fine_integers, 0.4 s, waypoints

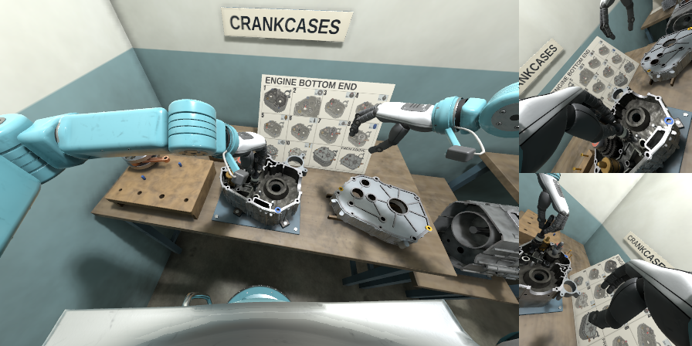R 473 -278 303, 23 18 -96, 74 60 29, 48, tips 15 15 125, 21 78 125, 4 78 126. L 429 7 250, 5 -4 -100, -78 62 -6, 2, tips 15 -39 124, 24 -59 126, 7 -54 124. Base. Camera 140 -2 603, 61 -1 -79, -2 -100 0
47283,-27759,30311,12845,26975,3963,4775,1479,1544,12454,2093,7799,12536,414,7839,12552,42937,719,25031,-13544,28055,-834,205,1472,-3949,12447,2433,-5895,12556,653,-5413,12438,0,0,0

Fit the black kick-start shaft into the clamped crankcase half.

47308,-27719,30314,12843,26975,3972,4768,1489,1520,12454,2090,7822,12587,416,7849,12572,42843,539,22791,-13516,28060,-890,0,1760,-5046,12049,2232,-4996,12255,642,-5167,12313,-19,25,-1
